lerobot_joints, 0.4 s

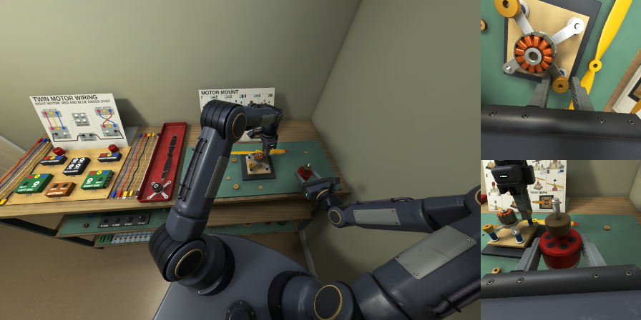R joints 19 42 11 130 -42 -53 -18, 504 -100 132, 78 57 -26, 59 -81 0, 57. L joints -20 57 -13 65 -9 63 141, 596 94 97, 0 0 -100, 83 56 0, 31. Torso joints 568. Base. Head 20 52. Camera 45 25 716, 58 21 -79, 35 -94 0
{"right_j1.pos": 19.4, "right_j2.pos": 42.2, "right_j3.pos": 10.7, "right_j4.pos": 129.8, "right_j5.pos": -41.8, "right_j6.pos": -52.9, "right_j7.pos": -17.7, "right_grip.pos": 52, "left_j1.pos": -19.8, "left_j2.pos": 57.2, "left_j3.pos": -13.5, "left_j4.pos": 65.3, "left_j5.pos": -9.4, "left_j6.pos": 62.8, "left_j7.pos": 141.0, "left_grip.pos": 29, "t1.pos": 568.4, "forward.pos": 0.0, "left.pos": 0.0, "turn_left.pos": 0.0, "pan.pos": 20.2, "tilt.pos": 51.7}

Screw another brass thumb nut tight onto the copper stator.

{"right_j1.pos": 19.4, "right_j2.pos": 42.2, "right_j3.pos": 10.7, "right_j4.pos": 129.8, "right_j5.pos": -41.8, "right_j6.pos": -53.0, "right_j7.pos": -17.7, "right_grip.pos": 43, "left_j1.pos": -19.1, "left_j2.pos": 56.9, "left_j3.pos": -11.7, "left_j4.pos": 65.6, "left_j5.pos": -11.3, "left_j6.pos": 62.7, "left_j7.pos": 137.5, "left_grip.pos": 0, "t1.pos": 568.8, "forward.pos": 0.0, "left.pos": 0.0, "turn_left.pos": 0.0, "pan.pos": 20.1, "tilt.pos": 51.6}
